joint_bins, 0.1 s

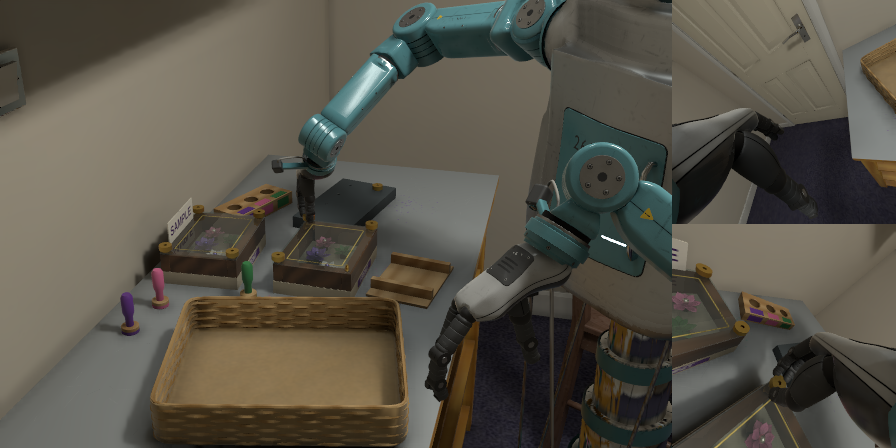R joints 41 80 -71 94 47 -80 135, 317 -601 864, 1 0 -100, -28 -96 0, 16, tips 14 31 124, 24 61 125, 6 63 124. L joints 44 43 -32 123 37 -98 45, 478 233 1056, 0 0 -100, -100 0 0, 96, tips 15 12 123, 21 -106 124, 4 -106 125. Torso joints 376. Base. Camera 917 809 1547, -39 -82 -42, -90 43 -1

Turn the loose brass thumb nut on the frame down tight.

132 115 136 103 144 110 146 3 128 128 128 128 128 128 128 128 128 128 128 128 128 128 128 128 255 128 128 128 128 128 128 128 128 128 128 128 128 128
